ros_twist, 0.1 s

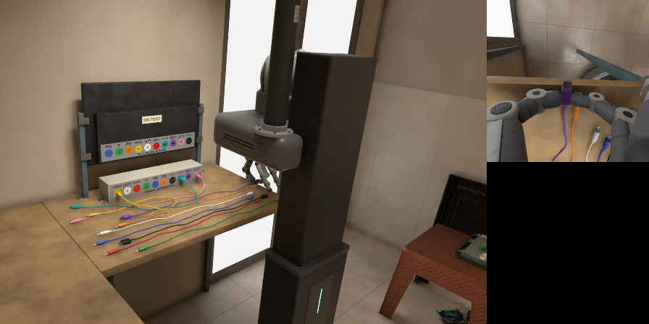R 515 -394 12, -11 -1 -99, -99 -5 11, 10, tips 0 -20 157, 30 116 164, 0 14 159, -30 111 168. Base. Camera -623 775 675, 69 -65 -33, -66 -74 8

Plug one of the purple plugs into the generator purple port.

twist: {linear: {x: 0.125, y: 0.075, z: 0.035}, angular: {x: 0.00, y: -0.01, z: 0.32}}
gripper: {position: 0.000}
thumb: {thumb_x: 0.000, thumb_y: 0.000, thumb_z: 0.000}
index: {index_x: 0.000, index_y: -0.023, index_z: 0.012}
middle: {middle_x: 0.000, middle_y: 0.000, middle_z: 0.000}
ring: {ring_x: 0.000, ring_y: 0.000, ring_z: 0.000}
cmd_vel: {linear: {x: 0.000, y: 0.000}, angular: {z: 0.00}}
